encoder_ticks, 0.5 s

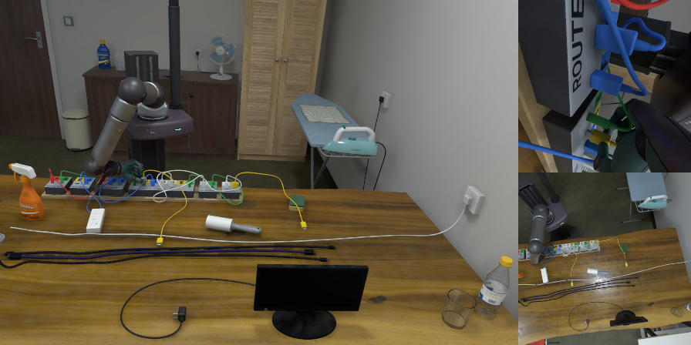R joints 27 73 -28 102 -138 -90 -91, 270 -102 831, 35 82 -46, -93 38 -4, 1, tips 18 35 107, 18 57 109, 7 45 63, -10 43 56, -22 42 51. Torso joints 735. Base. Camera 1828 -489 1647, -77 48 -43, 50 87 7
2357,2875,1728,3206,473,1024,1011,1,18,35,107,18,57,109,7,45,63,-10,43,56,-22,42,51,735,0,0,2048

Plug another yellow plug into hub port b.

2359,2883,1731,3199,476,1027,1013,0,21,58,92,24,35,93,7,45,63,-11,43,56,-22,42,51,735,0,0,2048
